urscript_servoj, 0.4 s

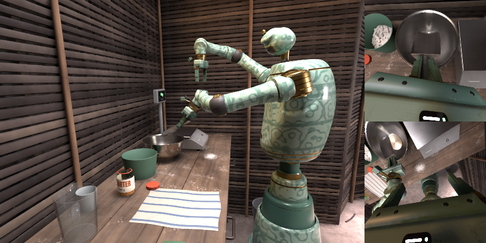R joints 137 25 -113 74 -96 121 -163, 501 -173 475, 0 0 -100, -26 -97 0, 110. L joints 79 8 -79 81 68 -101 -92, 603 -4 215, 62 2 -79, -19 -97 -17, 18. Torso joints 380. Camera 294 1183 463, 24 -95 -18, -97 -24 -4
servoj([2.3834, 0.4431, -1.9655, 1.2921, -1.6687, 2.1140, -2.8441]) # right
rq_move(0) # right
servoj([1.3824, 0.1332, -1.3868, 1.4118, 1.1853, -1.7638, -1.6046]) # left
rq_move(213) # left
set_torso([0.380])

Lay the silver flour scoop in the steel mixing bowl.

servoj([1.3233, 0.0750, -1.4142, 1.1860, 1.0754, -1.5361, -1.7637]) # left
rq_move(253) # left
